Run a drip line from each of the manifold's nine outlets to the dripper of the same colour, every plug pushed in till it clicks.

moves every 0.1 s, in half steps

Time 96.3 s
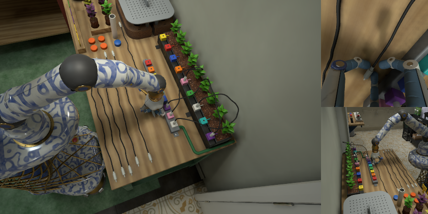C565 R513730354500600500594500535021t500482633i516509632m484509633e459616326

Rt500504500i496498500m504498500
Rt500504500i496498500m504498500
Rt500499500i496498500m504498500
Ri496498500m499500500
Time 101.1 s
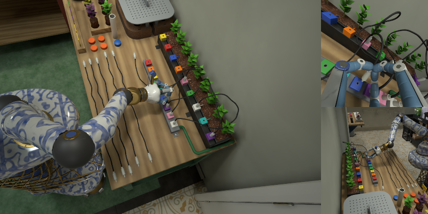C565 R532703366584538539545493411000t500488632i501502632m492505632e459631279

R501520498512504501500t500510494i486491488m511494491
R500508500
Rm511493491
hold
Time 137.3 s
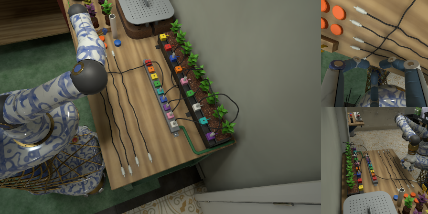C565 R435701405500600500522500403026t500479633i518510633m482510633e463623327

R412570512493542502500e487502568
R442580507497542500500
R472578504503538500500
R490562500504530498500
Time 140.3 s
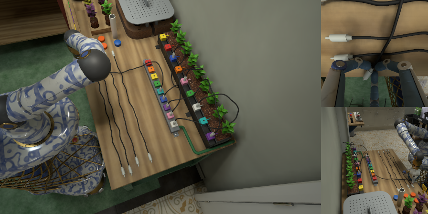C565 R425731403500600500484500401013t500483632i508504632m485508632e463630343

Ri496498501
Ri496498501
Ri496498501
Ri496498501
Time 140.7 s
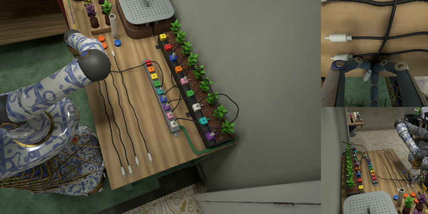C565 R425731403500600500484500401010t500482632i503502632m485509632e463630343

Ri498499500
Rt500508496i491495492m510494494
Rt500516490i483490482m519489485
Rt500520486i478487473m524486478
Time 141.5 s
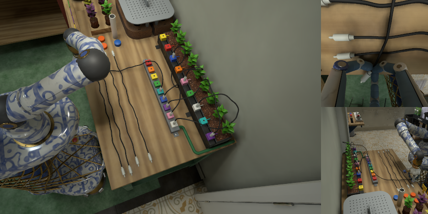C565 R425728403500600500484500401001t500487630i501501630m491506630e462629342

R500448500501500498500t500513492i483489484m514491488
R501428498500500490500
R498412499500502483500t500514491i481488482m515490486e464434485
R497396500501504476500t500516489i479487478m518489483e452426484
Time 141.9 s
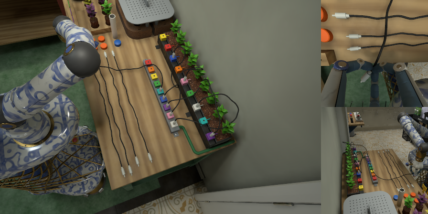C565 R425711403509600501483502401001t500487631i501501631m491505630e457618338

R503386502499504472500t500518487i478486475m520488480e442420484
R517384507499504472500t500519486i477486473m521488479e440428483
R536390515499502472500e447444484
R562408524497502473500e462464491
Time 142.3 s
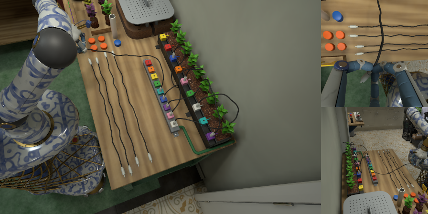C565 R429688405527596501482506402000t500488631i501502631m492506630e446603335

R585426530497502473500i476485473e476480502
R600442537496502475500e487490510
R607452537496502475500e493500520
R610458539496502475500m521487478e498506523
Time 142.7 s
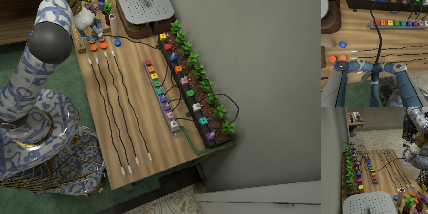C565 R452673413546589497482507402000t500488631i501502631m492506630e443601336

R610460539495502476500e500510527
R610458539495500479500e502514531
R610458539495500479500e505518534
R611460538495500479500t500519486e507522538
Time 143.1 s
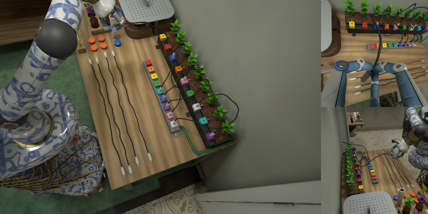C565 R476663422558581494482506402000t500488631i501502631m492505630e444605343

R613460539495500479500
R613460539496498482500
R613460536495498484500
R614464517495498484500
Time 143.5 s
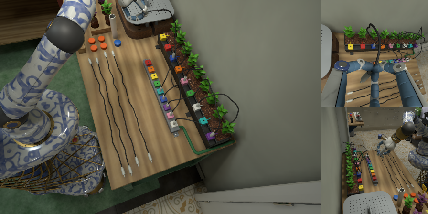C565 R500653430566574491483503402000t500488631i501502631m492505631e445612354

R614470494495498484500
R607482457496498485500
R595496426495498486500
R580504405495496486500t500517487i477486475m520488480e526480417
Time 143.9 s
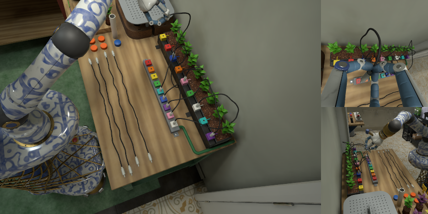C565 R522649419573567489484501401000t500488631i501502631m492506631e449614351

R569510397496496489500t500514490i481488481m516490485e522476407
R565512392496496492500t500513491i481488482m515491486
R564512393496498492500
R564512393496498492500
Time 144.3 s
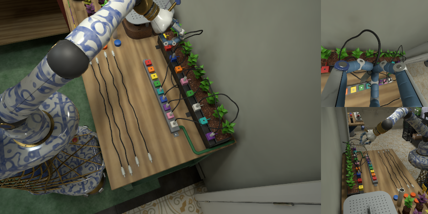C565 R537651396578561489487499401000t500488631i501502632m492506631e452609331

R564512393498496493500t500514491
R562512392498494493500e500492423
R561512394496494495500e501498428
R564514393496494495500e500500433
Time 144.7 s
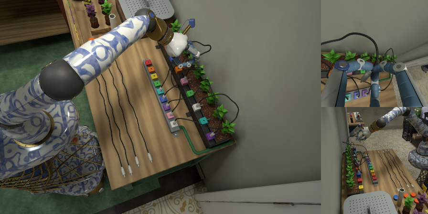C565 R551653372581558491491497400000t500488631i501502632m492506631e452607315

R565512396498494493500e498502436
R564512393499494492500m515490486e498508436
R563514395500492493500
R563522395499492494500t500515490i480487480m516490485
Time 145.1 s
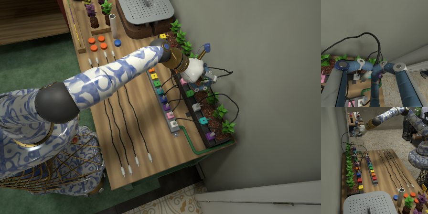C565 R564655352584554494495497400000t500488631i501502632m492506631e453609301

R561534401499492492500t500517488i478486477m518488482
R551564421500490490500t500518486i476485473m520487479e514538451
R538592441500490490500t500519485i476485472m521487477e522552454
R524614471500490490500e529562461
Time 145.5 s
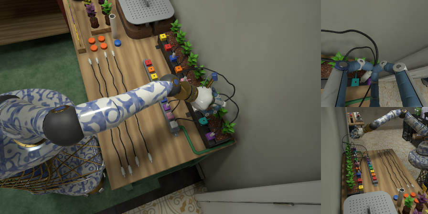C565 R576671334588548500502496400000t500488631i501502631m492505631e456618290

R512620491500490490500e531572465
R506602499501490488500e525574463
R504576501501490488500t500516489i478487478m518489483
R502540501502492491500t500514491i481488482m515490486
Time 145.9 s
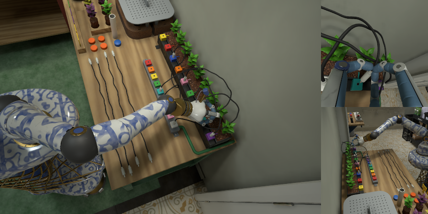C565 R578691334591541507509496401000t500488631i501502632m492506631e462634283

hold
R499504502
Rm516490485
R500502500
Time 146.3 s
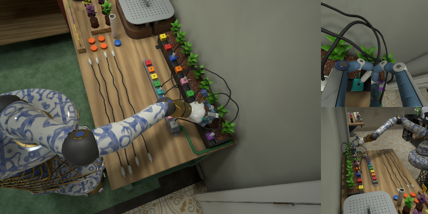C565 R578691334591540508510496401000t500488632i501502632m492506631e462636282

R500510500500498497500
R500522500501496496500
R501522498501496496500
hold
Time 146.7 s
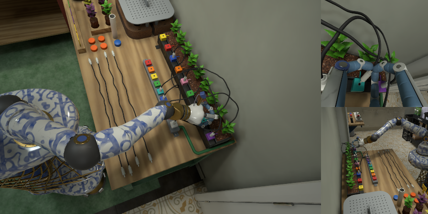C565 R578694334592538510512496401000t500488632i501502632m492506631e462640280

hold
hold
R500502500
R500504500498500499500
R499508502494498498500
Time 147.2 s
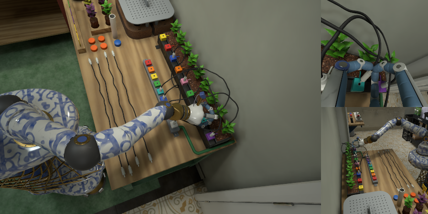C565 R578695334592537510513495401000t500488632i501502632m492506631e462640279

R499512502491496498500
R499512502491496498500
R498512499491496498500
R498512499
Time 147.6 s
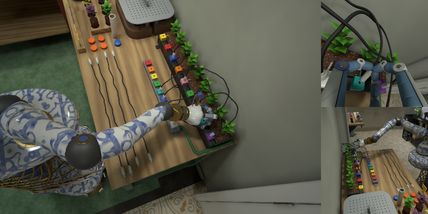C565 R578697334592537510516488402000t500488632i501502632m492506631e463641280

R500512500
R500512500
R497510500
R493506500
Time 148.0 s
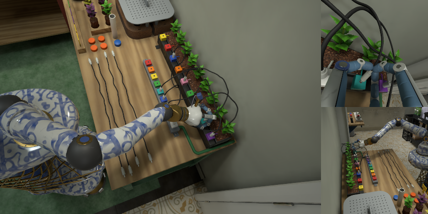C565 R577698334592537510516488402000t500488632i501502632m492506631e463642280

R488502499
R484502498t500516488i479487478m517489483
R483504500t500518487i477486475m519488480
R483506500t500519485i475485471m521487477
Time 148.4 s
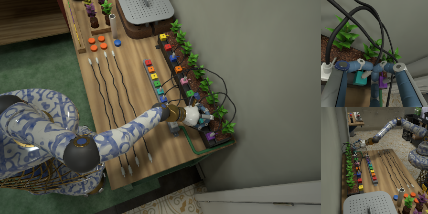C565 R575698334592537510516488402000t500488632i501502632m492506631e462641278

R486506499
R491506498t500519485i475484471m522486477
hold
hold
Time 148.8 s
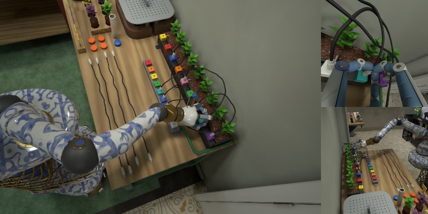C565 R573698333592537510516488402000t500488632i501502632m492506631e461640277

hold
hold
R499514502
R499520502
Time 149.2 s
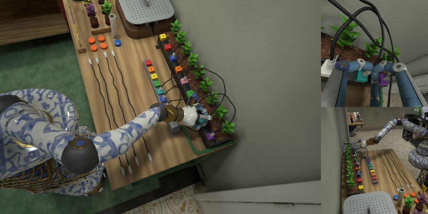C565 R573699333592537510516488402000t500488632i501502632m492506631e461641277

R499524502
R499526502
R500530503
R500532503
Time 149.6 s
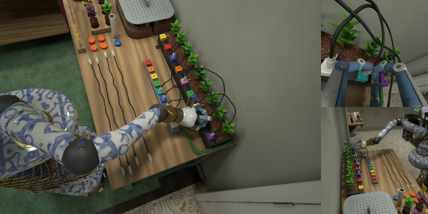C565 R573700333592537510515488402000t500488632i501502632m493506631e462642277

hold
R499522502m521486476
R499512502t500520484
R499502502
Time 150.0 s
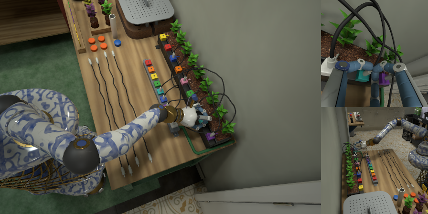C565 R573700333592537510516488402000t500488632i501502632m493506631e462642277

R499502502
hold
hold
R500504500t500518486i478486475m519488479
R501502498t500508493i492494489m509494490
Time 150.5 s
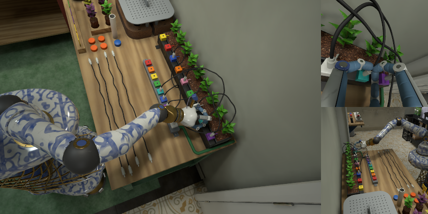C565 R573700333592537510516488402000t500488632i501502632m492506631e462642277

R500498497t500495500i510505499m495502499
R494492498t500491501i517509501m490505501e494488495
R481484499t500491502i519509502e488482489
R470478497t500494501i514507502e481470486
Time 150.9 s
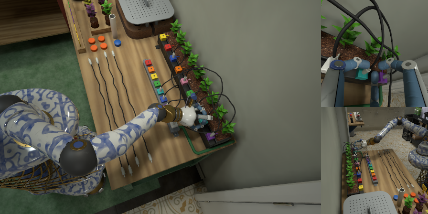C565 R570697333592537510516488402023t500479633i517510632m484510632e460640276

R456470495t500498500i505502501e471458481
R440464490499498502500e459446475
R419458478492490507500t500501500i498499500e435418470
R405458464485482516500e409390475
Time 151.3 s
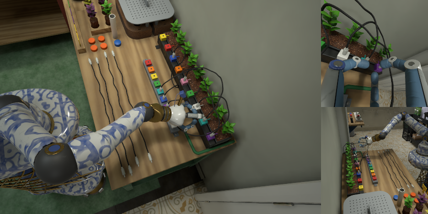C565 R556689329590541513521485403026t500479633i519511633m483511632e451629270

R402468445479472522500e390378488
R405478430474464525500m499500501e382378508
R409492421471460526500
R415502417468458523500m499500500
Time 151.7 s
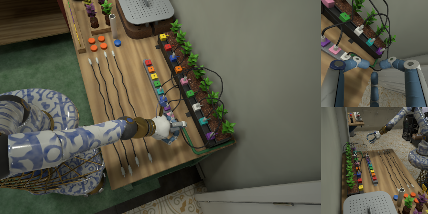C565 R535685314577559525548472417026t500479633i518511633m482511633e428606269

R413512419467458521500
R409518421466458519500
R405524427464456518500
R403530433463456520500
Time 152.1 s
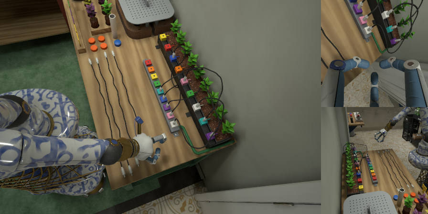C565 R515689298560575529574462445026t500479633i518511633m481511633e413596273

R403532436462456521500
R404534439461454523500
R405540440459452525500
R408548442460452527500
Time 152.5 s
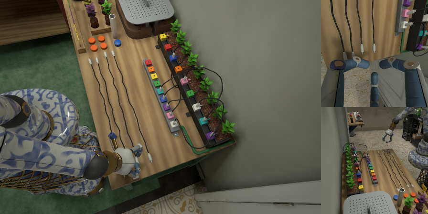C565 R493698285538590522592465485026t500479633i518511633m481511633e407591278

R424568451462450531500
R442586464464450535500
R467588478467454535500
R487576490472460531500
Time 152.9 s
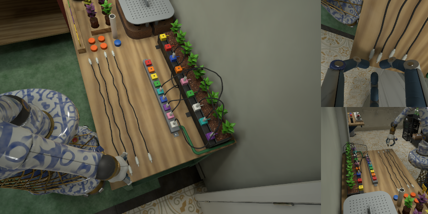C565 R482715278511599507596488525026t500479633i518511633m481511633e418594279

R497558498481470523500
R501540498488480516500e543522499
R502522501493490510500e521512498
hold
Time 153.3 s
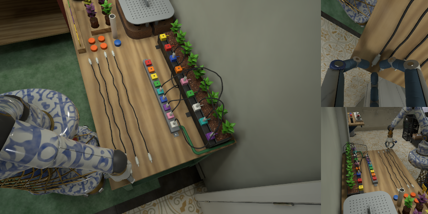C565 R482722277500600500593500538026t500479633i518511633m481511633e428599279

R500502500
hold
R500506500
R505520504
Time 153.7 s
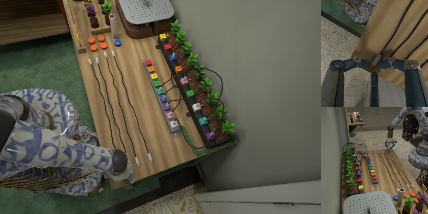C565 R482722277500600500593500537026t500479633i518511633m481511633e428599279

R508532506500502500500
R509536504
R504532501
R502524501
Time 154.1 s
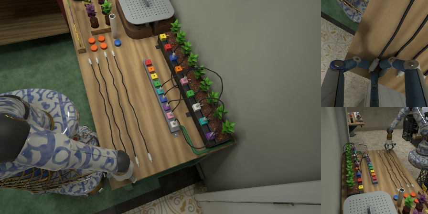C565 R483728278500600500593500537026t500479633i518511633m481511633e433603278

R498516499
R488508496
R478504493
R483502503
